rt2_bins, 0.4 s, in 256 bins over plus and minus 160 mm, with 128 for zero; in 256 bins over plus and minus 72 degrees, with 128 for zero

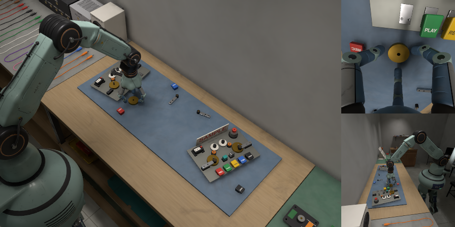R 12 -556 890, 0 0 -100, -26 -97 0, 57, tips 0 -37 147, 31 18 147, -32 18 147. Base. Camera -849 116 2085, 43 -47 -77, -72 -70 2

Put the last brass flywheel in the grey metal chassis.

0 129 128 120 128 128 128 151 128 128 128 128 128 128 128 128 128 128 128 128
